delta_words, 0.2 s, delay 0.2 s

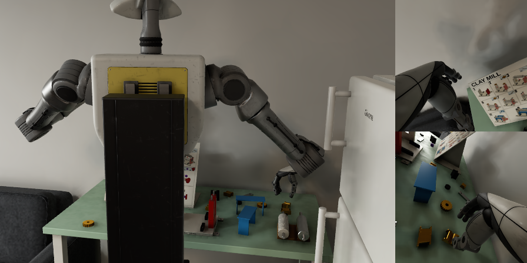R 393 641 1665, -1 100 0, -80 -1 60, 47, tips 14 19 134, 25 83 136, 6 83 135, -11 84 131. L -385 307 1743, 0 100 0, 1 0 -100, 104, tips 9 10 133, 25 -112 135, 7 -113 135, -11 -113 131. Base. Camera 707, 0 21 98, 100 -1 0

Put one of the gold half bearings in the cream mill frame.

R right 9 down 28 near 3 ccw 2 tipright 1 open 1t500500500i500500500m500500500r500500500 L right 0 tipaway 0 B500500500
